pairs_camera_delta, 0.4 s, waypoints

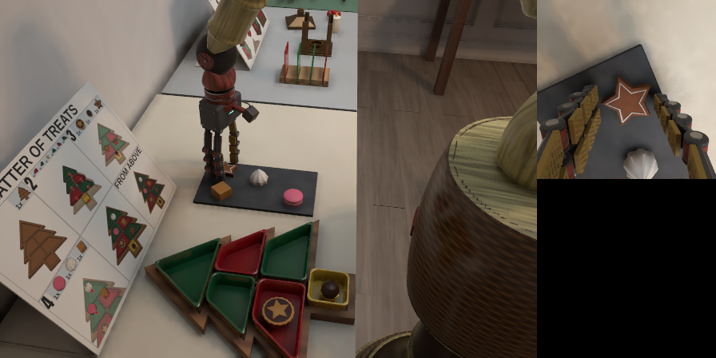R -103 -36 1066, 0 77 64, 52 -55 66, 60. Camera 1481, 1 -76 -65

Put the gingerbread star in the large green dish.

position x=-1 y=+2 z=+3 rotation rx=+0.1 ry=-0.1 rz=+0.1
